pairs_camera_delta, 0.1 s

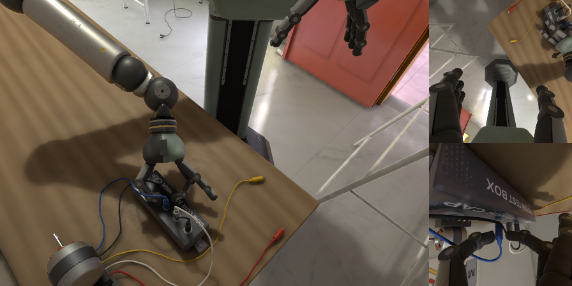R -102 127 623, 7 100 -5, 99 -6 16, 15, tips 0 -17 129, 23 98 133, 0 15 130, -23 97 133. L 190 -192 537, -7 62 78, -100 1 -10, 126, tips 0 76 145, 23 -74 147, 0 -74 147, -23 -74 147. Base. Camera 634, 7 -62 -78

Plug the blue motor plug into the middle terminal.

R: position x=+1 y=+0 z=-6 rotation rx=-0.1 ry=+0.0 rz=+0.0 grip=+2 thumb thumb_x=+0 thumb_y=-1 thumb_z=+0 index index_x=+0 index_y=+5 index_z=-3 middle middle_x=+0 middle_y=+1 middle_z=+0 ring ring_x=+0 ring_y=+5 ring_z=-4 | L: position x=+0 y=+0 z=+0 rotation rx=+0.0 ry=+0.0 rz=+0.0 | base forward=+0 left=+0 turn_left=+0.0
